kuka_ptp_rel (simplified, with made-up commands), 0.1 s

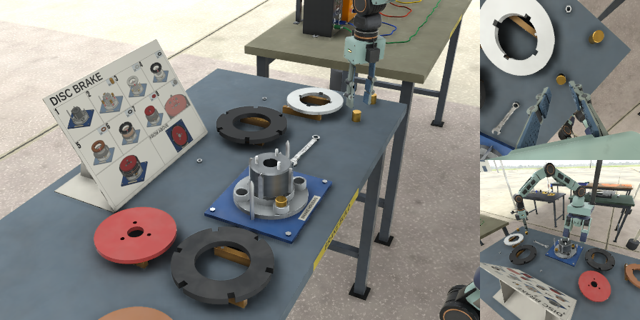R joints 43 54 12 73 -11 54 9, 523 -364 80, 1 0 -100, -63 -78 -1, 45. Torso joints 395. Base. Camera 147 1016 758, 42 -74 -53, -88 -48 -3

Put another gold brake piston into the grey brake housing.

PTP_REL {A1 0.01, A2 0.71, A3 -0.16, A4 -0.50, A5 -0.03, A6 -0.27, A7 -0.07}
